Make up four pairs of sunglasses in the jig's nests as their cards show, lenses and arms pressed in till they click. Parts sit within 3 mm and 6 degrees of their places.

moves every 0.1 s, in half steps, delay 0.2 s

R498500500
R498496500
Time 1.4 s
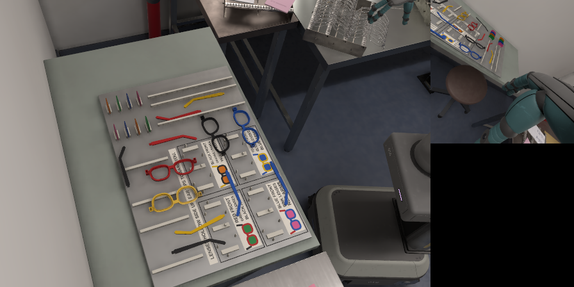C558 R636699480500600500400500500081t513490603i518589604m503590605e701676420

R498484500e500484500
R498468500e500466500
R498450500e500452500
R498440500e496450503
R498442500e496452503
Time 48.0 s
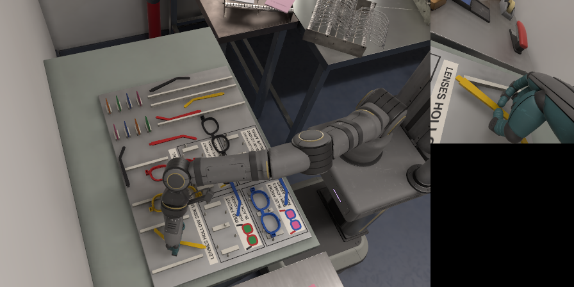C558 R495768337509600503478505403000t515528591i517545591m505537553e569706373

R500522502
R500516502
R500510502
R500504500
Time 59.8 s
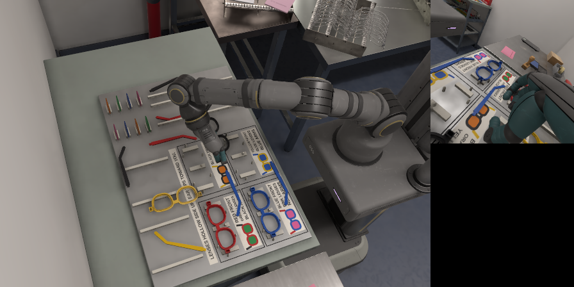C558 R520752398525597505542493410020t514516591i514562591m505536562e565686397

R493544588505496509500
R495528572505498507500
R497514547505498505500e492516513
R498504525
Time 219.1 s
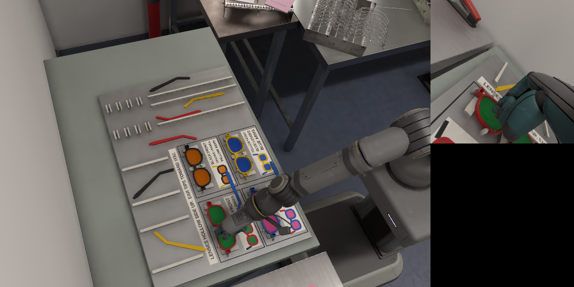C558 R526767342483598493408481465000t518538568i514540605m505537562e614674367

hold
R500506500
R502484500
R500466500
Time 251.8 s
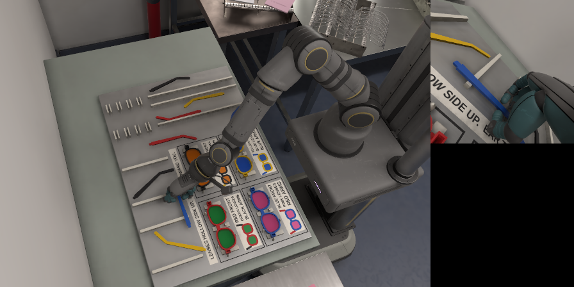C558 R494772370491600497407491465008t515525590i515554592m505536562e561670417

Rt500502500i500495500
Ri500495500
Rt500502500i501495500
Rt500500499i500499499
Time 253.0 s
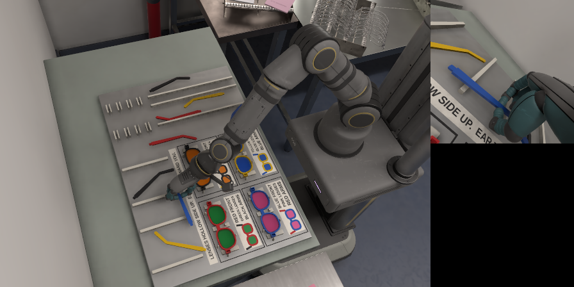C558 R494767370491600497407490464000t515530590i516546592m506537558e565666415

R498498500
hold
hold
hold
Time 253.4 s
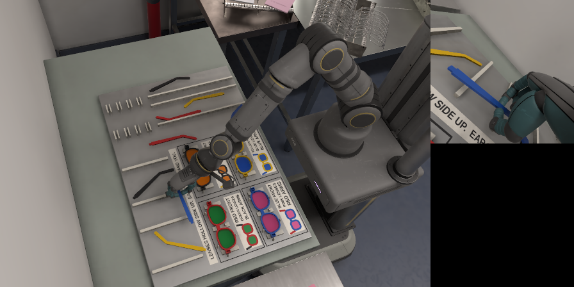C558 R494764370491600497407491464000t515530590i516546592m506537556e568664414

R511494506511500504500
R526486510522500509500
R545478515537500515500e550470468
R556472520545502519500
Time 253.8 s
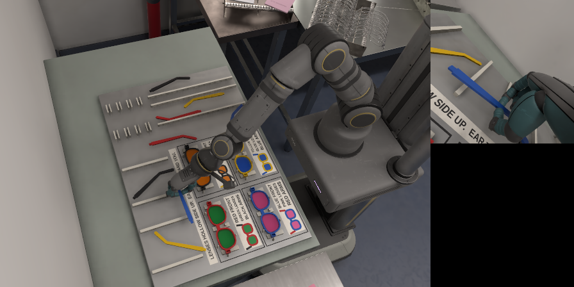C558 R494763370490599500407490464000t515529590i516546592m506537556e568664413

R563472525552502520500
R565470526554502522500
R565470526554502522500
R563470527554502522500
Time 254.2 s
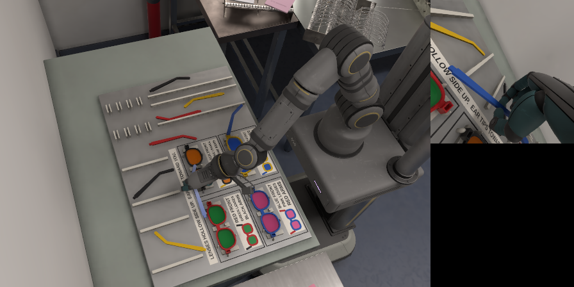C558 R506757375476592532408490462000t515529590i516546592m506537556e580657406

R563472525554504522500
R563472525554504522500
R563472525556502522500
R563472527556502522500
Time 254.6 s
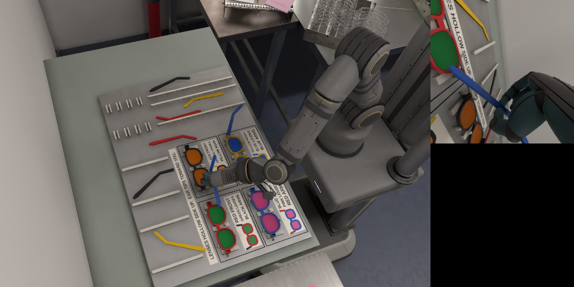C558 R516752380467575557409490460000t515529590i516546592m506537556e585656404

R561474527554502522500
R561474527554504522500
R559476527554504522500
R557478526552502520500
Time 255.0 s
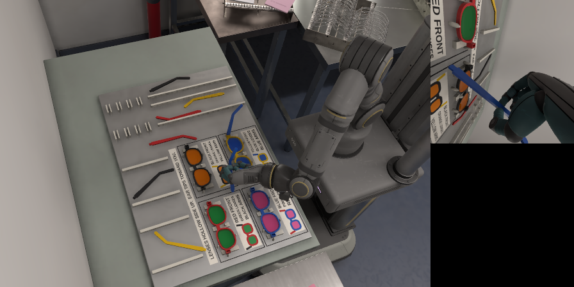C558 R529746386458542580410492458000t515529590i516546592m506537556e586657397

R548486523543502518500
R537494519533502515500
R522502513520502509500
R509506507
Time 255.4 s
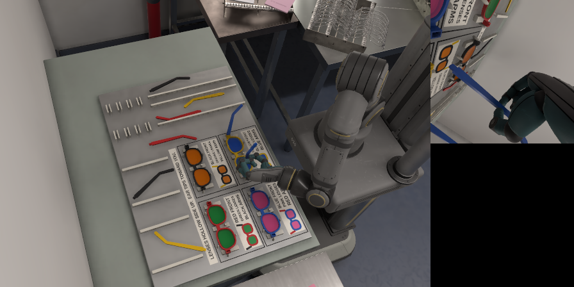C558 R537742390456516588410493456000t515529590i516546592m506537556e584660392

R501506504
hold
hold
R498500500500500500500
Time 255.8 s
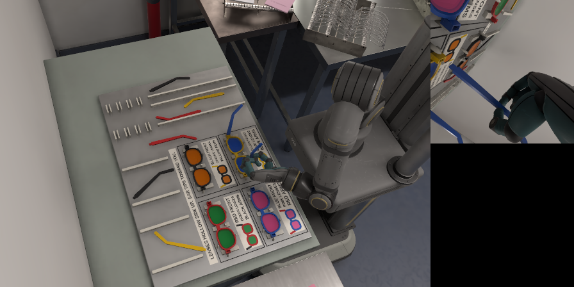C558 R539742391456509589410493456000t515529590i516546592m506537556e582663388

hold
R498500500502500500500
R498506500504502501500
R500512498509504503500
R500514498
R498510498
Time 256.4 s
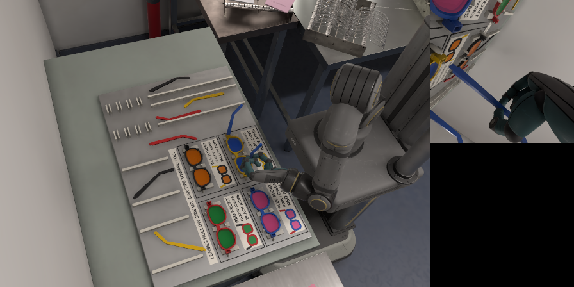C558 R539743391457507590410494457000t515529590i516546592m506537556e581664387

R498508502
R498508502
R498508502
R498508500
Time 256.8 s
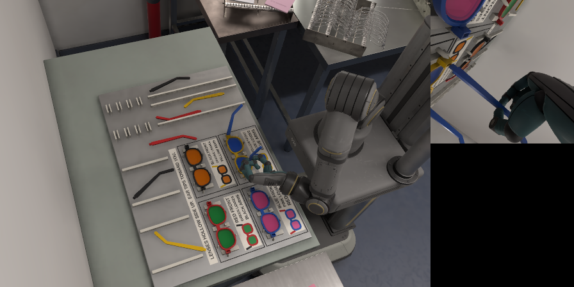C558 R539745391458504590410494458000t515529590i516546592m506537556e579667384

R500508500
R500506500
R498504502
hold
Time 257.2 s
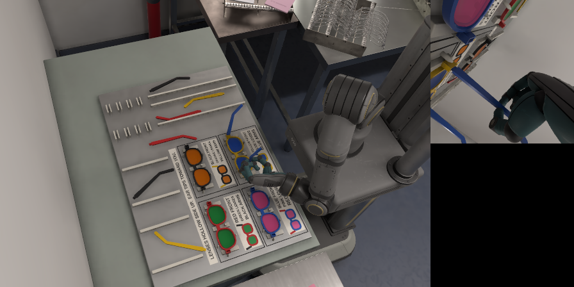C558 R539747391458504590410494458000t515529590i516546592m506537556e578668383

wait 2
Rt501502499i501498499
Rt500501500i500499500
Rt500499500i500501500
Rt500499500
Rt500498500i500502500
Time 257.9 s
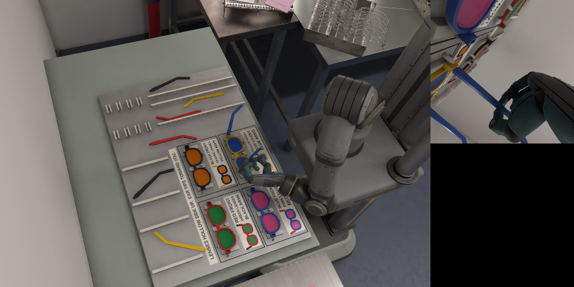C558 R539747391458505590410494458000t515529590i516546592m506537556e578669383

Rt500497500i499503500
Rt500494500i499507500m500500501
Rt500494500i499508499m500500503
Rt500497500m500500505
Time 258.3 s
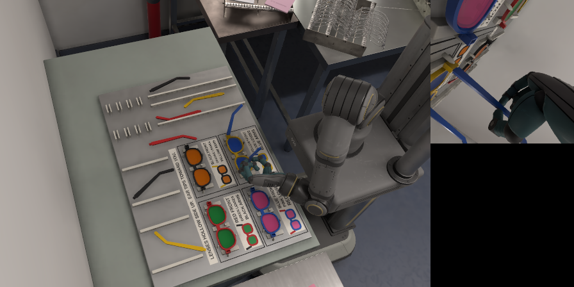C558 R539747391458505590410494458003t514527590i515548592m506537556e578669383

hold
R500500498m500500503
R500504486494500501500
R498508472486500500500
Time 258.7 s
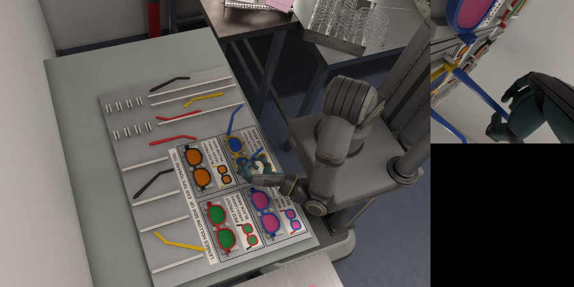C558 R539747391458505590410494458011t514522590i514556591m506536560e578669383

R484516462470502501500m500500501
R470520462456502501500e488496516
R454518475445506500500
R442510489441508501500
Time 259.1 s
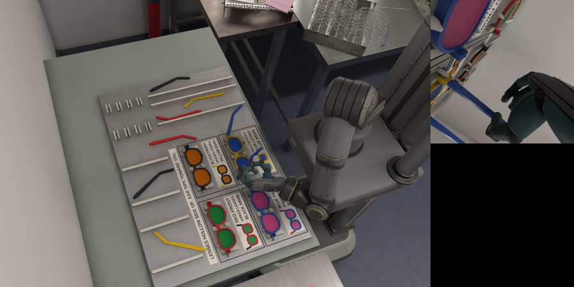C558 R539749387458512590409490459011t514522590i514556591m506536562e578669382

R435502500439510501500
R434496504439512501500
R434492508439514501500
R435492512441516501500
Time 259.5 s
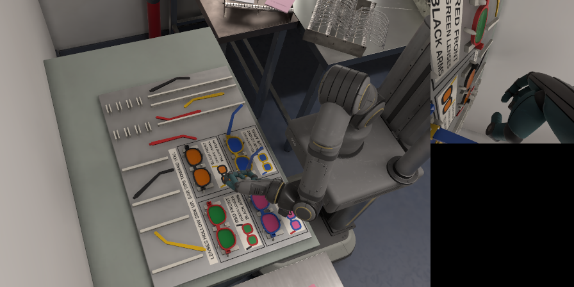C558 R529752383462543582408476469011t514522590i514556591m506536562e577666389

R434496516443518499500
R435502522443522499500
R438508530447530500500
R441514539451536499500
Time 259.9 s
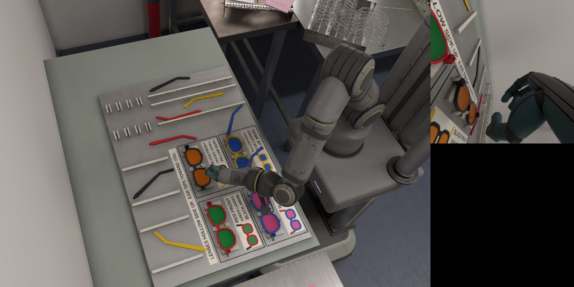C558 R518752384469570564406468490011t514522590i514556591m506536562e578661398

R447520549458542500500
R450522556462546502500
R455524560466550501500
R457522561468552501500
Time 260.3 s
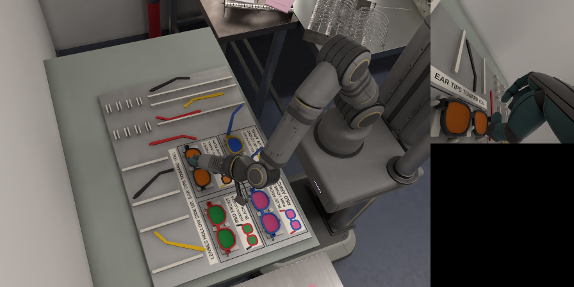C558 R507755390481588544407470520011t514522590i514556591m506536562e576661403

R457524563470552501500
R457524565470552503500
R459524565470552503500
R459522565470552503500
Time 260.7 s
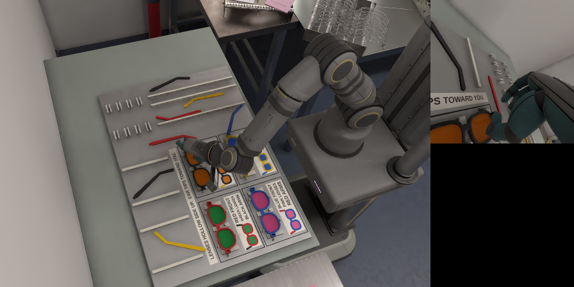C558 R499760401493595529420477555011t514522590i514556591m506536562e570664406

R461518563472554502500
R467512562476552504500
R476502552484546504500
R486494543492536503500
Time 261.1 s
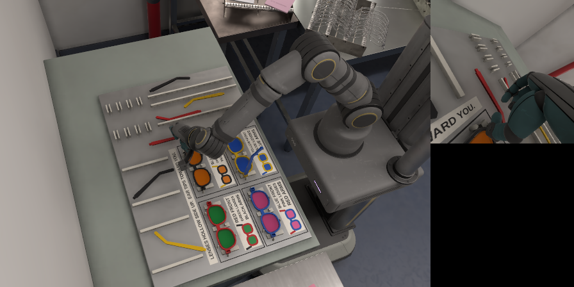C558 R491764413498599510447490584011t514522590i514556591m506536562e562670412

R493494523496522503500
R498496510
hold
hold
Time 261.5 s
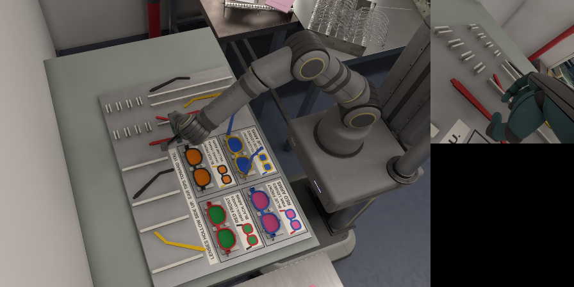C558 R489764420498600505466495594011t514522590i514556591m506536562e560671414

R500520502t500503500i500498500
R501540504502500498500t500502499
R501546504t500502500
R498538502t500502499i500498499
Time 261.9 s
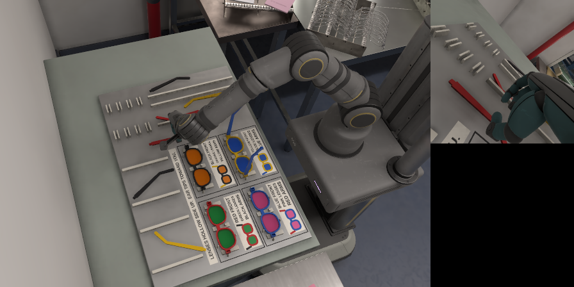C558 R489766420498600505466494594010t514524590i514555591m506536562e560672414

R500526502t500505498i501495498m500500498
R500518502t500499500i500499500m499500500
R500510502t500502499i500497499m500500499
Rt500498501i499502501m500500501
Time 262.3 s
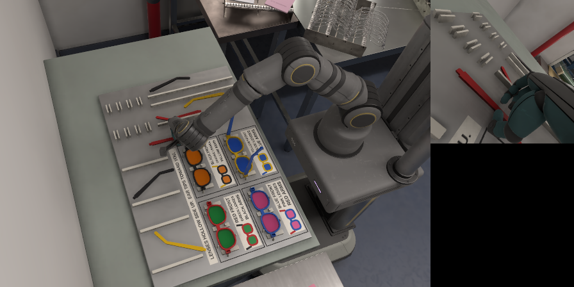C558 R489773421499600506466494594005t515527589i515552590m505536561e557676413

Ri500502501
Rt500498502
hold
Rt500501502i500498501
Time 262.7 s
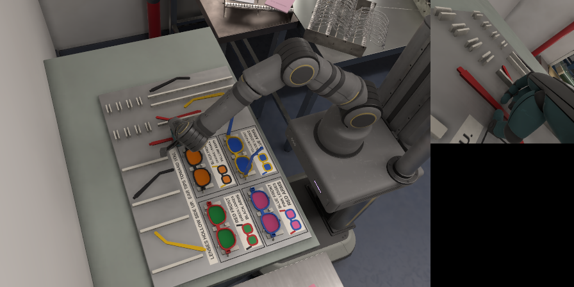C558 R489773421499600506466494594006t515526590i515553591m505536562e556676413

R500502500t500504501i500496500
Ri500495500
Ri500495500
Rt500503500i500495500
Ri500495500
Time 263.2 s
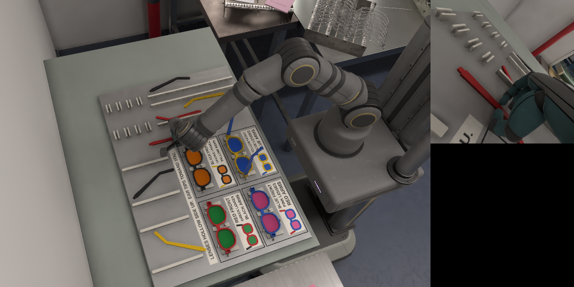C558 R489773420498600506466494594002t514528590i515549592m505536562e557676413

Rt500503500i501495500
Rt500500499i500499499
Rt501502498i501497498m500500499
Rt501503498m500500498
